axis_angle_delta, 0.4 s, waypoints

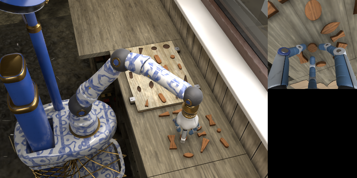R 478 -276 836, 0 0 -100, 49 -87 0, 42, tips 0 -29 147, 25 15 147, -25 15 147. Base. Camera 90 -921 1943, 16 64 -75, 97 -25 0

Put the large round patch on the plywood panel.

position: 0.0 0.0 -1.8; rotation: -0.74 -0.16 0.65 0.1; gripper: 4.2; thumb: 0.0 0.0 0.0; index: 0.0 0.0 0.0; middle: 0.0 0.0 0.0
base: 0.0 0.0 0.0
